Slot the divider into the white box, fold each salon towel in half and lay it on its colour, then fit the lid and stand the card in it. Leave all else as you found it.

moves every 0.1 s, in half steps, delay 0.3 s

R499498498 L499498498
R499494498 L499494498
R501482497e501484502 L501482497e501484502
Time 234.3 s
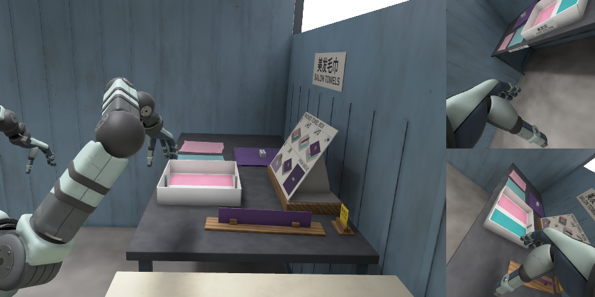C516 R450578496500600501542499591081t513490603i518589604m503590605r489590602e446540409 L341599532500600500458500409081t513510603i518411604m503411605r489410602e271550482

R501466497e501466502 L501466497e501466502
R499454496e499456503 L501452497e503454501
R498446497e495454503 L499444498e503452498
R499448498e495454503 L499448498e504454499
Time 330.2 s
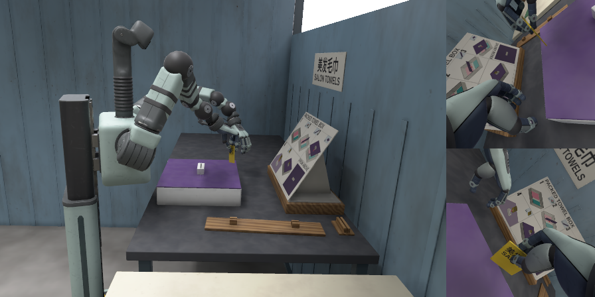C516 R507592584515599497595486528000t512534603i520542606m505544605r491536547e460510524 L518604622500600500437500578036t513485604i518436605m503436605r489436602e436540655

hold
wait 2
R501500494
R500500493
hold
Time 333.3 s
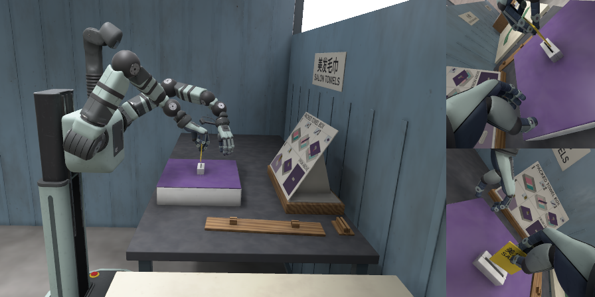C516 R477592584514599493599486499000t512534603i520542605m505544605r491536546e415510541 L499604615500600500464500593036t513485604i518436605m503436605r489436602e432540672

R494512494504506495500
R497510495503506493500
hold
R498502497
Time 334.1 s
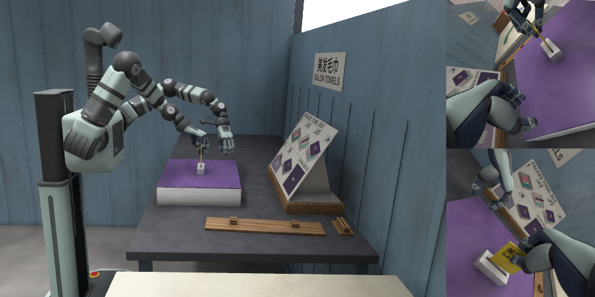C516 R477595583518598494598482494000t512534603i520542605m505544605r491536546e415511542 L500604615500600500464500593036t513485604i518436605m503436605r489436602e432540672

R499506498500504500500
R497508499
R498510501
R497514502501500502500
R499498498500500500500
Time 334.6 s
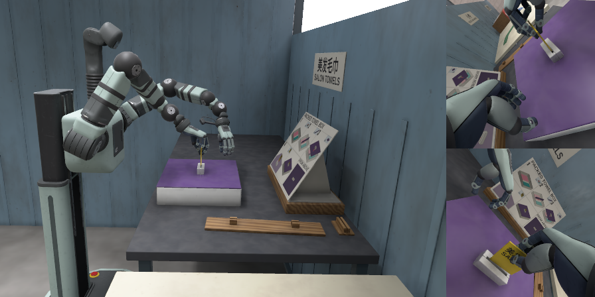C516 R477596583518598494598482493000t512534604i520542605m505544605r491536546e415511543 L500604615500600500464500593036t513485604i518436605m503436605r489436602e432540672

R499498498
R499500498
hold
hold
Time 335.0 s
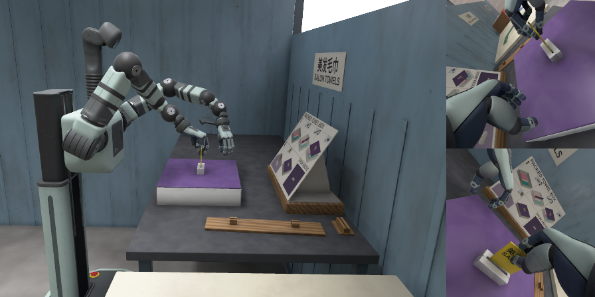C516 R477596583518598494598482492000t512534604i520542605m505544605r491536546e415512543 L499604615500600500464500593036t513485604i518436605m503436605r489436602e432540671

hold
R498488497499500503500
R498478497
R497482499
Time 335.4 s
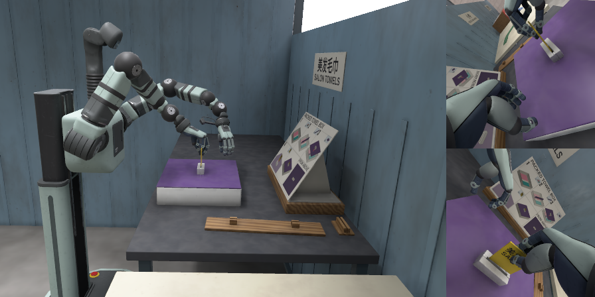C516 R477596583518598494598482492000t512534604i520542605m505544605r491536546e415512544 L500604615500600500464500593036t513485604i518436605m503436605r489436602e432540672

hold
hold
hold
R498502497502498499500
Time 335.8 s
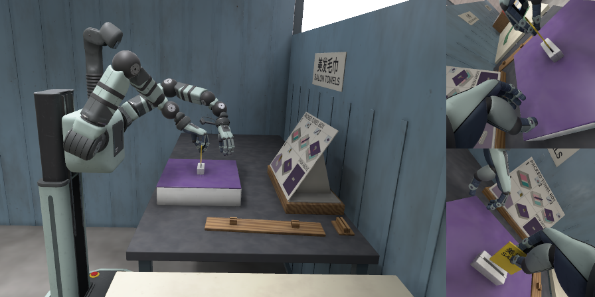C516 R477593583517598494598483492000t512534604i520542605m505544605r491536546e414511542 L500604615500600500464500593036t513485604i518436605m503436605r489436602e432540672

R498506497
R499508498502498499500
R497508499502498499500
R497504499
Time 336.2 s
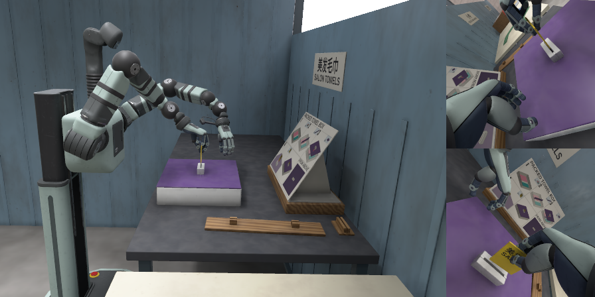C516 R477593583517598494598483493000t512534604i520542605m505544605r491536546e414511542 L500604615500600500464500593036t513485604i518436605m503436605r489436602e432540672

hold
hold
R497500499
R497504499501500502500
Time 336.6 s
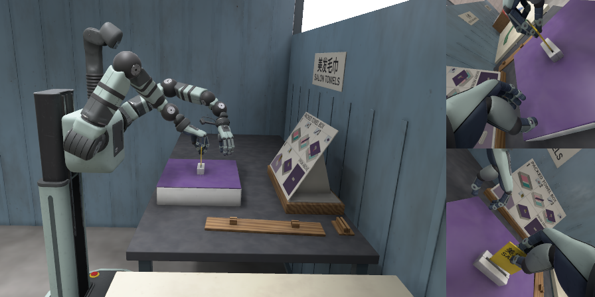C516 R477595583518598495598482494000t512534604i520542605m505544605r491536546e415511542 L500604615500600500464500593036t513485604i518436605m503436605r489436602e432540672

R497508499
R499510498
R497510499502502499500
R498510501
R497508499504500499500t507531482i493478487m499484491
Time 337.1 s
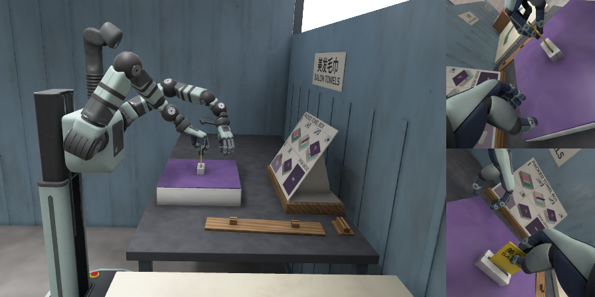C516 R477596583517599496598483494000t512534604i520542605m505544605r491536546e416511542 L500604615500600500464500593036t513485604i518436605m503436605r489436602e432540672

R498508497509498499500
R497510492512500500500
R499510491513500501500
R497510492511500502500
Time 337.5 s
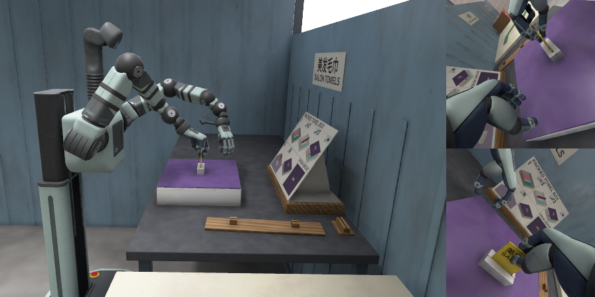C516 R477598584517599498598483493000t513534604i520542605m505544605r491536546e417512543 L500604615500600500464500593036t513485604i518436605m503436605r489436602e432540672

R497510492510500501500
R498508494509500499500
R497508495509500499500
R497510495507500500500
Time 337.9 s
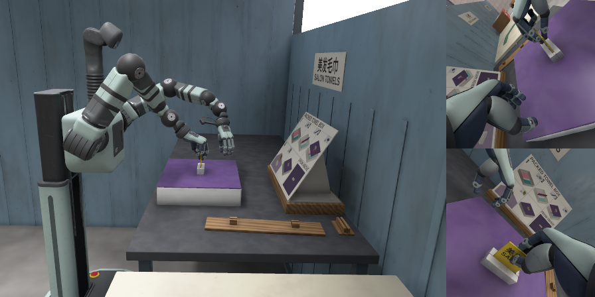C516 R477601582516598506598484491000t513534604i520542605m505543605r491536546e419513538 L500604615500600500464500593036t513485604i518436605m503436605r489436602e432540672

R497510495506500501500
hold
hold
R498504497500500500500
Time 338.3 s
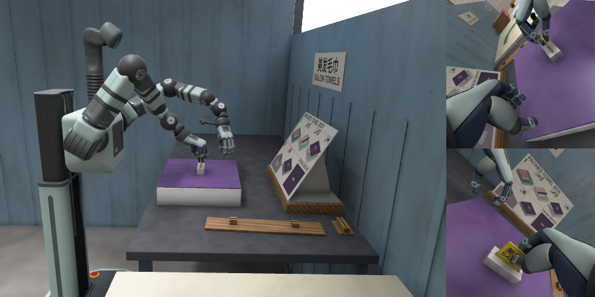C516 R477603582517598512598485490000t513534604i520542605m505543605r491536546e421514536 L500604615500600500464500593036t513485604i518436605m503436605r489436602e432540672

hold
hold
R499502498t504523489i495484492m499489494
R499500498t501507497i499495498m500497498 L497498499
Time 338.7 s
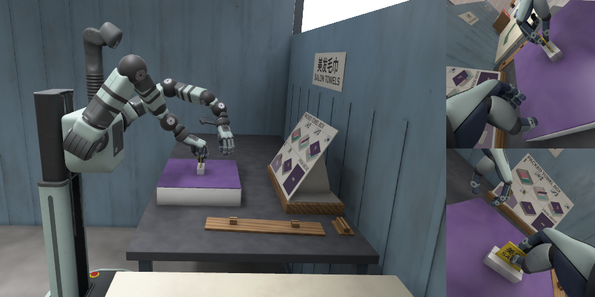C516 R477603582517598513598485490000t513534604i520542605m505543605r491536546e421514535 L500604615500600500464500593036t513485604i518436605m503436605r489436602e432540672

Rt500499500i500501500m500501500 L494494506
L492488513
Ri500501500 L488486518
Rt500500499i500501500m500501500 L488486518
Rt500497500i500503500m500503500 L488486518
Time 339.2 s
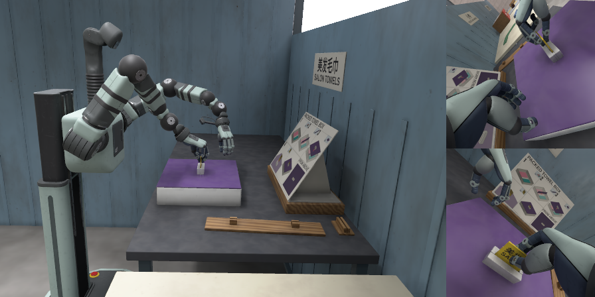C516 R477603582516598513598485490000t513532604i521543605m506544605r491536546e421514535 L499603616500600500464500593036t513485604i518436605m503436605r489436602e432540672

R498496497t500493500i500511500m500508499r500499503 L488484518
R498476497t500488500i500512499m500511499r500499504 L485480524
R498454497t500488501i500513500m500512500r500499504 L480476532
R498442487t500488501i499511500m500511501r500499505 L476472537
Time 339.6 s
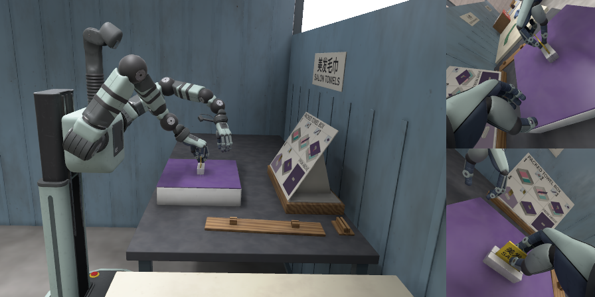C516 R477603582516598513598485490002t513531604i521545606m505546606r491536546e421514535 L497601620500600500464500593036t513485604i518436605m503436605r489436602e429538675

R499442469t500490500i499510500m500510500r500499504 L476470540
R501454440t500494500m500507500r500499504 L475470543
R503470410i500504500 L475470543
R501476396e482508392 L475468543
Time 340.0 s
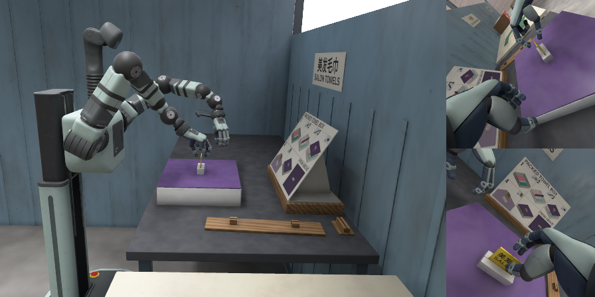C516 R477595581516598513598485490028t513519605i520559605m505559605r491535551e417511531 L494596627500600500464500593036t513485604i518436605m503436605r489436602e423536679

R501478399r500500501e491524384 L477470541
R501482421e493526409 L480476532
R501488447 L485484522
R500494474 L493492512
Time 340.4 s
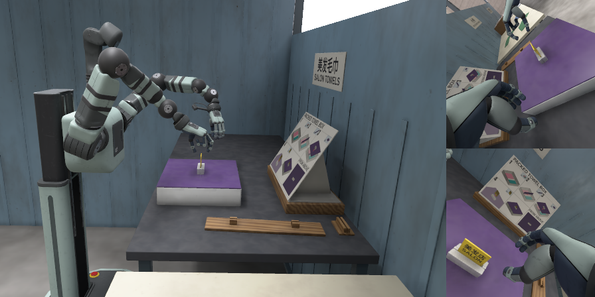C516 R478587564516598513598485490040t512513604i520565605m505566605r491534555e412509512 L489590636500600500464500593036t513485604i518436605m503436605r489436602e416534684

hold
hold
hold
hold
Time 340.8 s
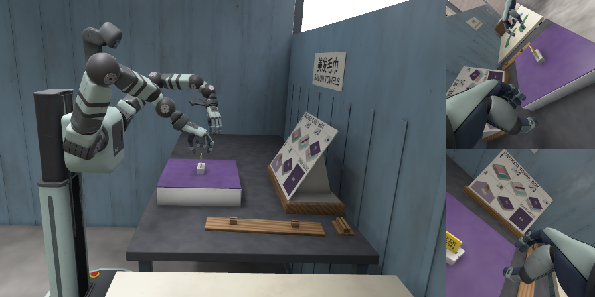C516 R478585552517598513598485490041t512512605i520566605m505566605r491534555e410513498 L486586642500600500464500593036t513485604i518436605m503436605r489436602e412533685

hold
L496498498
L496496498
R499498498
hold
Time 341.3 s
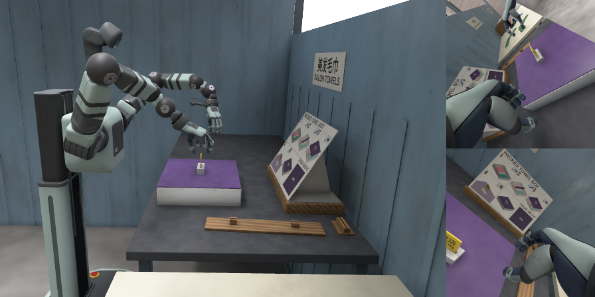C516 R478585552516598513598485490041t512512605i520566605m505566605r491534555e409513498 L486586642500600500464500593036t513485604i518436605m503436605r489436602e412533685

hold
hold
hold
hold
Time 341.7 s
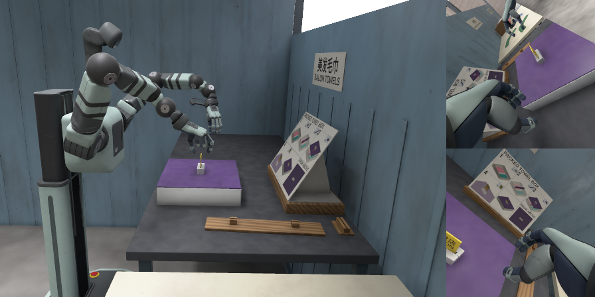C516 R478585552516598513598485490041t512512605i520566605m505566605r491534555e409513498 L486586642500600500464500593036t513485604i518436605m503436605r489436602e412533685

hold
hold
hold
hold
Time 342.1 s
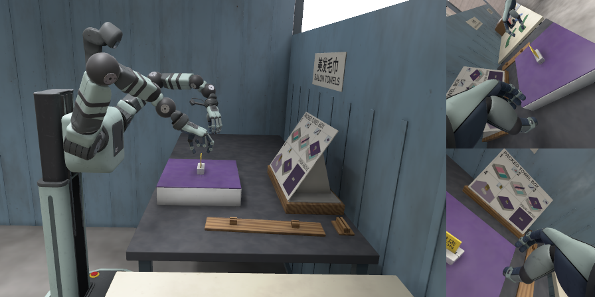C516 R478585552517598513598485490041t512512605i520566605m505566605r491534555e409513498 L486586642500600500464500593036t513485604i518436605m503436605r489436602e412533685

hold
hold
hold
hold
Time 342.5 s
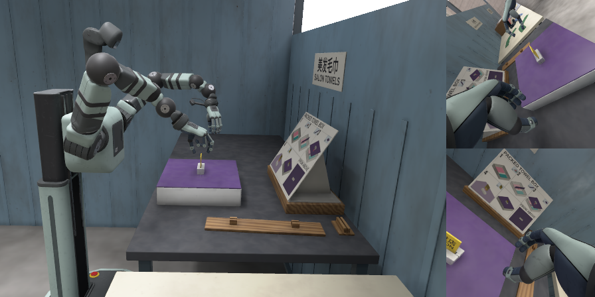C516 R478585552517598513598485490041t512512605i520566605m505566605r491534555e409513498 L486586642500600500464500593036t513485604i518436605m503436605r489436602e412533685

done
